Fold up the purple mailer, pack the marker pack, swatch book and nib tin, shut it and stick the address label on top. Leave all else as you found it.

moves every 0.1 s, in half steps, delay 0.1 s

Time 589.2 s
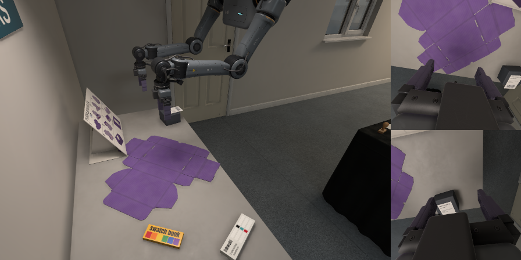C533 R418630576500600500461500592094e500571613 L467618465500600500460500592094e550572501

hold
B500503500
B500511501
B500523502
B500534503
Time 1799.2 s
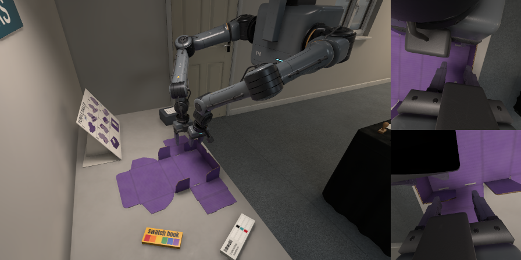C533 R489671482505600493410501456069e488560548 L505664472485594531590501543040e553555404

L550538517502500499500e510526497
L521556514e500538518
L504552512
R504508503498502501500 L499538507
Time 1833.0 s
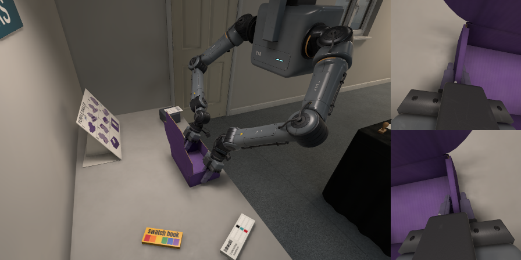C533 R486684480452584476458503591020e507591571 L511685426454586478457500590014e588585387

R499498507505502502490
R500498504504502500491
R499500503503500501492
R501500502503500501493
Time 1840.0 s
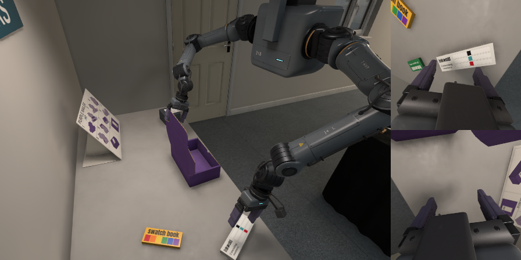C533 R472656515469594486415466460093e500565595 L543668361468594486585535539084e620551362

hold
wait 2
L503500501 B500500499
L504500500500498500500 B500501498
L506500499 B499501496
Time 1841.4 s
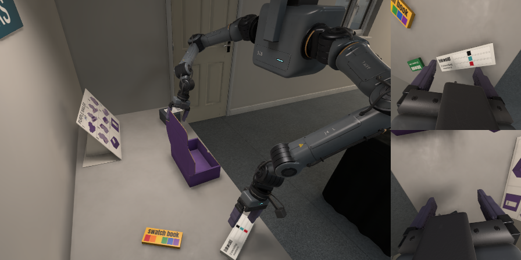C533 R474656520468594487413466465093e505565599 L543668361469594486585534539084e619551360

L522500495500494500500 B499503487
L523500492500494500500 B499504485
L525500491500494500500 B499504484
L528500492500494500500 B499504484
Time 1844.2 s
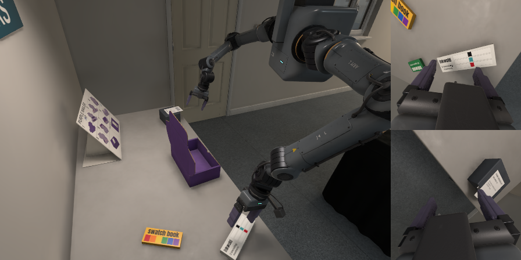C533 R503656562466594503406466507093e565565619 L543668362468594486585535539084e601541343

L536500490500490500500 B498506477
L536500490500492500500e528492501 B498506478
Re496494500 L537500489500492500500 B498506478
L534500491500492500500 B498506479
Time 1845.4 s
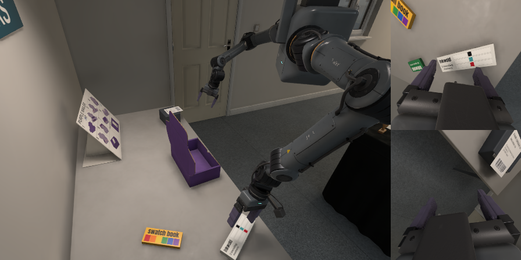C533 R520656574467594509409466524093e592564619 L543668361469594486585534539084e586535339

L521500493500494500500 B499504486
L520500494500494500500 B499503486
L522500495500496500500 B499503487
L518500495500496500500e512498498 B499503489
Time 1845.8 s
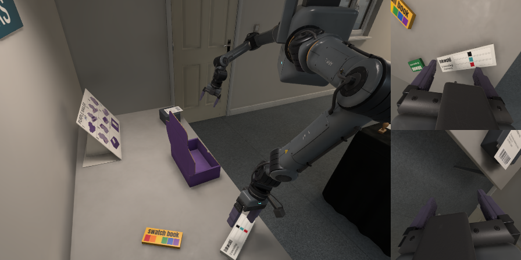C533 R525656577467594510410466528093e599564618 L543668362469594486585534539084e582534339

L515500494500496500500 B499503490
L513500495500496500500 B499502491
L514500497 B499502492
L512500498500498500500 B500502493
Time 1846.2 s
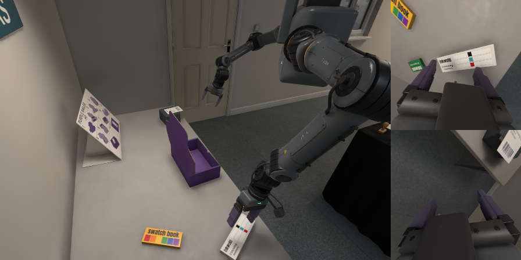C533 R528656578468594511411466531093e603564617 L543668362469594486585534539084e579534338

L509500495500498500500 B500502494
L505500497500498500500 B500501496
B499500497
L504500500
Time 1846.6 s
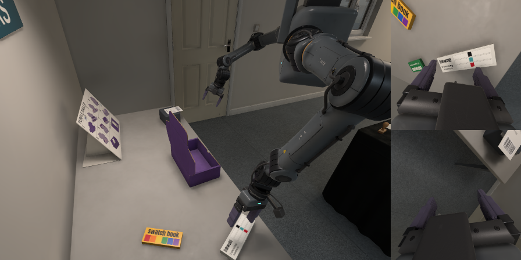C533 R529656579468594512412466532093e605564617 L543668362469594486586534539084e577533338

B500501499
hold
hold
hold
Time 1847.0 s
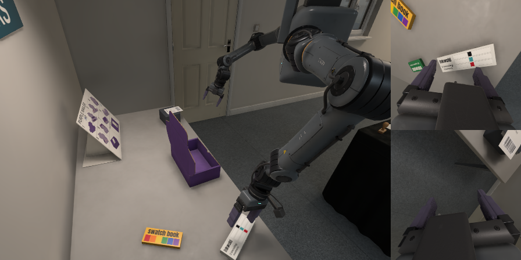C533 R530656579468594512412466532093e606564617 L542668361469594486586534539084e577533338

L502496499495510498500
L501492497488520495500e486490503
L503492496483530493500e473490505
L503496496479536491500e473496505
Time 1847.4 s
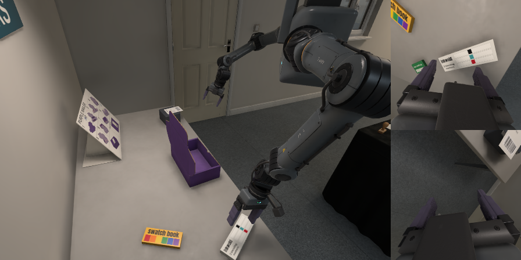C533 R530656579468594512412466532093e606564617 L543667361469594484590534527084e576532339

L503504496477540487500
L501510497476544485500
L500512500476544485500
L500510500476544485500
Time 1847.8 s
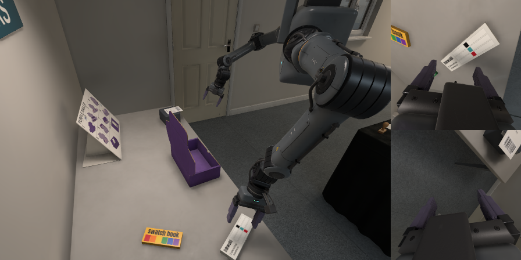C533 R530656579468594512412466532093e606564616 L543668360472593477596527492084e570533339

L502510499476544485500
L502512499477542483500
L500512500480536483500
L499510498484530486500
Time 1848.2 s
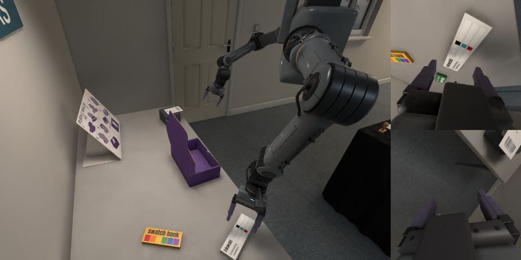C533 R530656579468594512412466532093e606564616 L543671360475592469590510457084e566537341

L502508499488524490500
L502506499492516493500
L500504500495508496500
hold
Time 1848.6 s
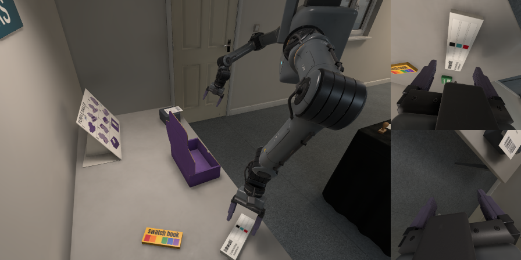C533 R530656579468594512412466532093e606564616 L544672360476591466582500443084e563540341

hold
hold
L502520499
L502540499
L501552502
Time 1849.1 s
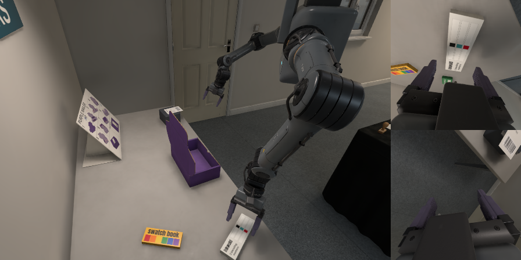C533 R530656579468594512412466532093e606564616 L543673360476591466582500442084e562542342

L500552500
L500542500
L500530500
L502516499
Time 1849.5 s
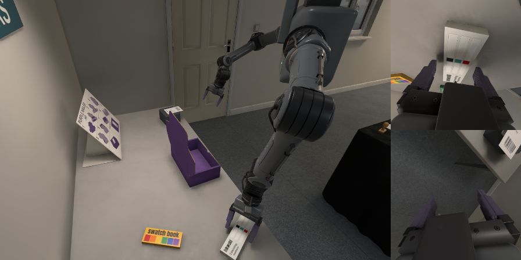C533 R530656579468594512412466532093e606564616 L544685360476591466582500442084e555551346

L500504500
hold
L500498500500500500460
L500500500500500500460
L500500500500500500460
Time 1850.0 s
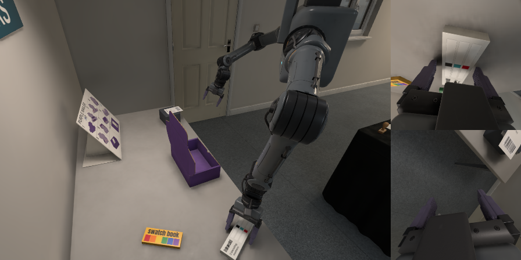C533 R530656579468594512412466532093e606564616 L544687360476591466582500442084e554552346

hold
hold
L500500500500500500460
L500500500500500500460
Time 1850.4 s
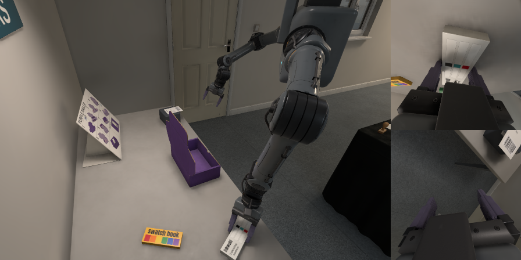C533 R530656579468594512412466532093e606564616 L544687360476591466582500442058e554552346

L500500500500500500490
L500496500500500500490
L500480500500500500490
L499462498
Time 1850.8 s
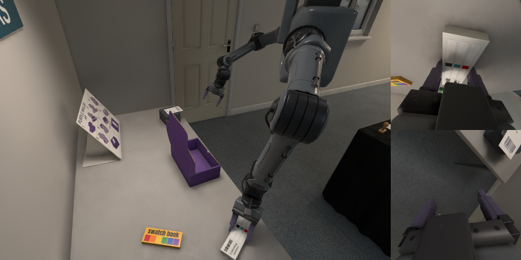C533 R530656579468594512412466532093e606564616 L544686360476591466582500442056e555552346

L499442498500496500500
L497426504500490500500
L491420521500484500500
L483426541500480500500
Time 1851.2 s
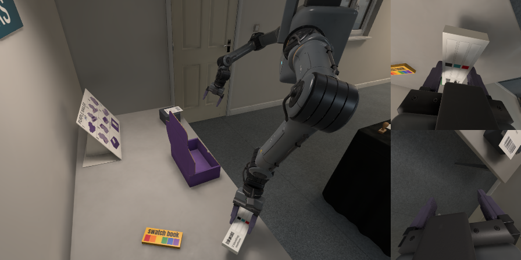C533 R530656579468594512412466532093e606564617 L543672361478591465585500447056e561542342

L474450561500476500500
L468474576500474500500
L462490586497472499500
L459496590497468499500e382580576
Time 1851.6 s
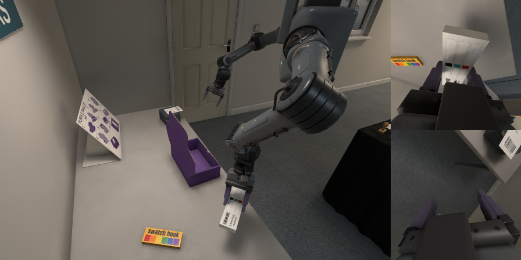C533 R530656579468594512412466532093e606564616 L538662375484591462593501463056e557543344

L457496590497466499500e386564588
L458496592497466499500e390544599
L459498594498464501500e393518606
L459498594498464501500e402498610
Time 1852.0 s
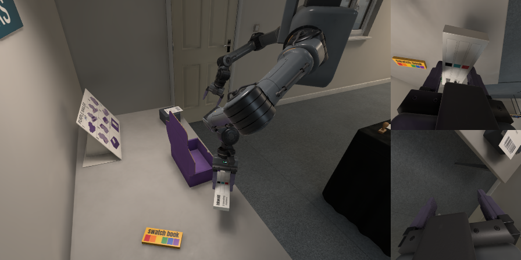C533 R530656579468594512412466532093e606564617 L529662395495591459599500488056e533557362

L459498594499466498500e416486610
L461496593499466498500e429478610
L461496593500468500500e440468609
L459498594500470500500e451466605
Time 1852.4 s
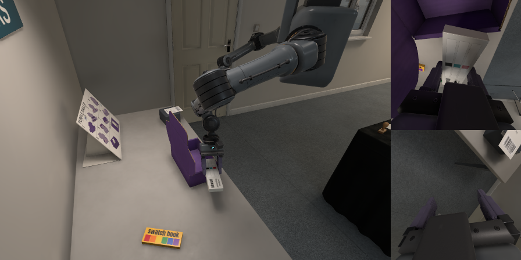C533 R530656579468594512412466532093e606564616 L520661416506591458599500514056e514554386

L459496594500472500500e465476600
L462496595500474500500e475482595
L463498592500478500500e485496587
L463502588501482502500e490494584
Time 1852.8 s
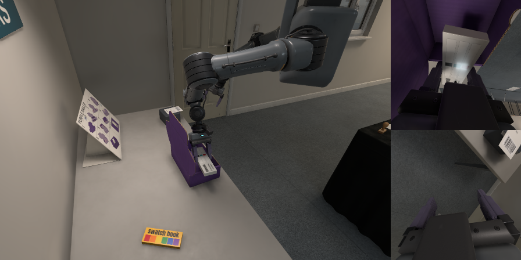C533 R530656579468594512412466532093e606564616 L511660437515590460594500535056e506549409

L467506579501488502500e496494582
L471508565e501504570
L480510547
L485510531
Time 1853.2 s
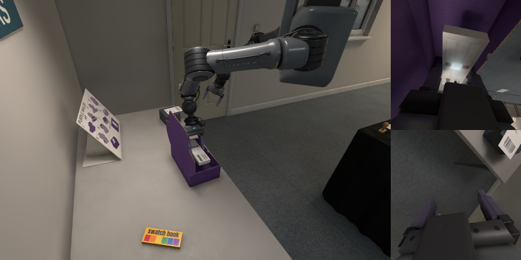C533 R530656579468594512412466532093e606564616 L505662452517591461591500542056e505549427

L491504516
hold
L500500500
hold
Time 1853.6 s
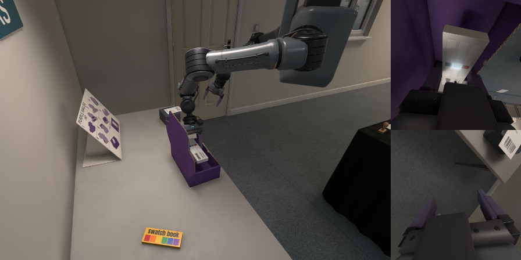C533 R530656579468594512412466532093e606564616 L503663456517591461591500541056e505550431

L500502500
L500518500
L499538498
L499556498500498500500
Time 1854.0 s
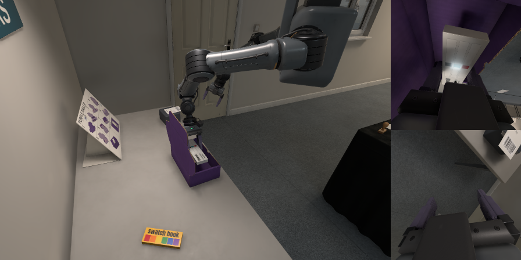C533 R530656579468594512412466532093e606564617 L503666456517591461591500541056e505552432

L497570499
L498568501
L500558500
L500544500
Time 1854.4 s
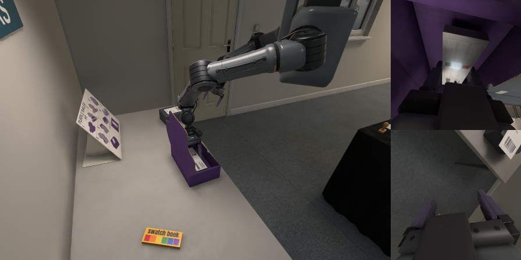C533 R530656579468594512412466532093e606564616 L503680456518591461591500542056e509562436

L500532500500500500518
L498518501
hold
hold
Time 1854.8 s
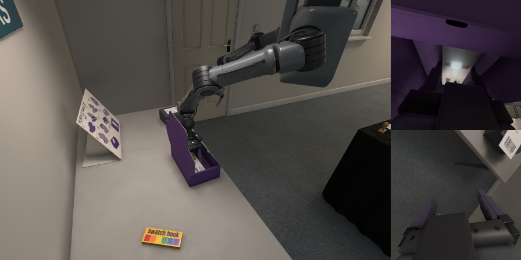C533 R530656579468594512412466532093e606564616 L503686456518591462591500542056e512568440

hold
hold
L502498499
L500484500e493480495
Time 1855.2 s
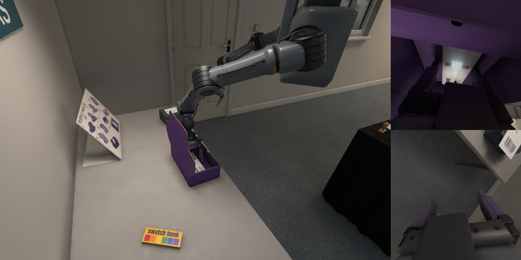C533 R530656579468594512412466532093e606564617 L503686456518591461591500542074e512568440

L500464500
L498440501
L500424500500500500508
L499410498501498502500
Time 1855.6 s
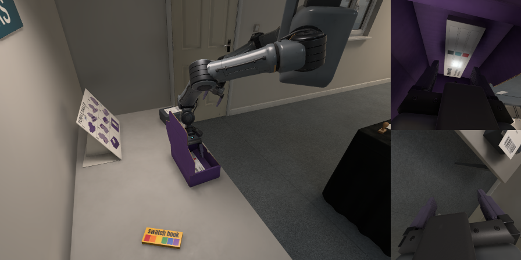C533 R530656579468594512412466532093e606564617 L503676456518591462591500542074e509561437

L502402495502496504500e479428457
L515420472502492508500
L531446443503488510500
L544474420504486512500
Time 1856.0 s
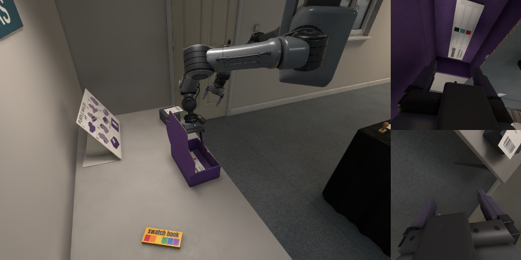C533 R529656580468594512412466532093e606564616 L505658452514592464589504546082e504547425

L548492411506484515500
L550502410507482517500
L550504410507482517500e528490395
L548504411508480516500
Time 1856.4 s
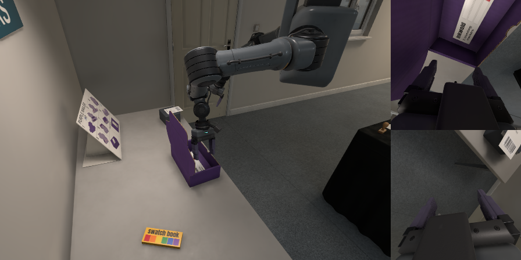C533 R530656579468594512412466532093e606564616 L515656432507595470581512557082e507543400

L548502411508478516500
L547504409509478518500e579516368
L542506408511478517500e608520354
L524508404511478517500e634516359
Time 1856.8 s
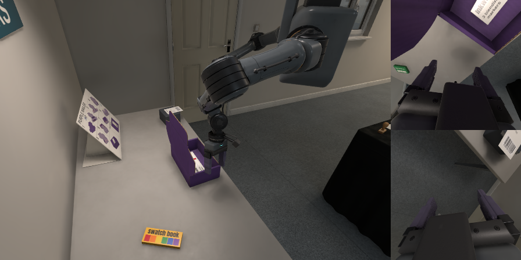C533 R530656579468594512412466532093e606564617 L526656413499597477568517571082e519543374

L500512401512476519500
L472518404514476518500
L446520415514476518500
L427520430516476517500
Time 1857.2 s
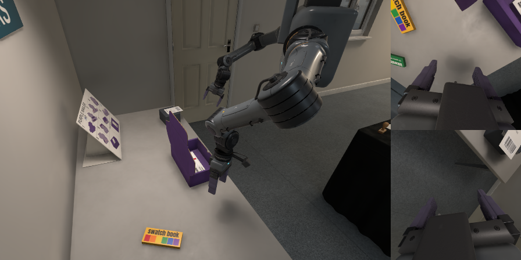C533 R530656579468594512412466532093e606564617 L523659391490598486552518584082e548543348

L416522440516476517500
L412524445515478515500
L410524446516478514500
L411522447515480512500
